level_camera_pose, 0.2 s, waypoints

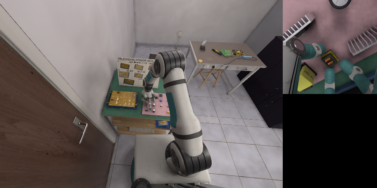R 58 867 554, 0 100 0, -100 0 8, 33, tips 0 -25 146, 112 -36 130, 14 20 147, -15 20 146, -111 -36 130. Base. Camera 896, 0 82 58, 100 0 0
R514717388500600500400500508033t500500500i500500500m500500500r500500500l500500500 B500500500

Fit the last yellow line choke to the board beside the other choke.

Rt500501500i502499498r501500499l498500498
